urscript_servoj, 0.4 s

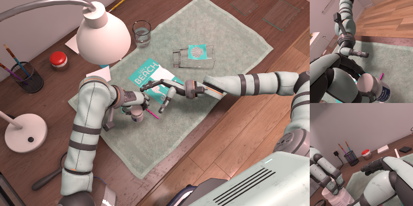R joints 22 69 -31 121 -147 6 -73, 492 -162 878, 13 97 -23, 99 -13 -1, 81, tips 13 -11 103, 18 87 105, 3 90 106. L joints 79 13 -37 74 115 -108 -11, 496 -98 893, 0 0 -100, 34 94 0, 32, tips 13 -17 104, 18 -61 105, 3 -60 105. Torso joints 167. Camera 236 84 1658, 28 -29 -92, -71 -71 0
servoj([0.3926, 1.2073, -0.5399, 2.1172, -2.5575, 0.1002, -1.2672]) # right
rq_move(0) # right
set_thumb([0.013, -0.011, 0.103]) # right
set_index([0.018, 0.087, 0.105]) # right
set_middle([0.003, 0.090, 0.106]) # right
servoj([1.3701, 0.2238, -0.6433, 1.2992, 2.0076, -1.8808, -0.1949]) # left
rq_move(155) # left
set_thumb([0.013, -0.017, 0.104]) # left
set_index([0.018, -0.061, 0.105]) # left
set_middle([0.003, -0.060, 0.105]) # left
set_torso([0.167])

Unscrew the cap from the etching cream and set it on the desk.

servoj([0.4171, 1.0511, -0.6567, 1.9614, -2.4515, -0.1905, -1.2552]) # right
set_index([0.018, 0.089, 0.105]) # right
servoj([1.3701, 0.2238, -0.6440, 1.3013, 2.0076, -1.8801, -0.1925]) # left
rq_move(202) # left
set_thumb([0.014, -0.037, 0.099]) # left
set_index([0.017, -0.047, 0.101]) # left
set_middle([0.003, -0.053, 0.103]) # left
